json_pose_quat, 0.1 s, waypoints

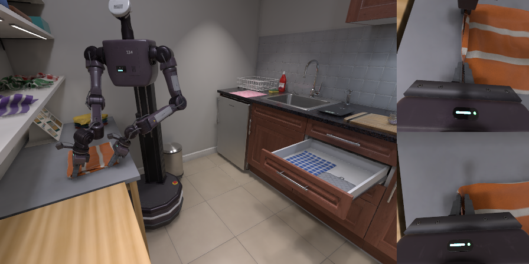R 568 -154 797, 20 -34 -92, -79 -61 5, 8. L 462 -21 797, 36 -52 -77, -79 -61 5, 3. Base. Camera 1304 555 1356, -92 -10 -39, -10 100 -2
{"right": {"position": [0.568, -0.154, 0.797], "rotation": [0.112, 0.882, -0.426, 0.170], "gripper": 0.008}, "left": {"position": [0.462, -0.021, 0.797], "rotation": [0.168, 0.849, -0.407, 0.291], "gripper": 0.003}, "base": [0.000, 0.000, 0.000]}

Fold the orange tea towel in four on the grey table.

{"right": {"position": [0.559, -0.162, 0.813], "rotation": [0.109, 0.883, -0.425, 0.169], "gripper": 0.006}, "left": {"position": [0.451, -0.028, 0.813], "rotation": [0.168, 0.852, -0.404, 0.287], "gripper": 0.001}}
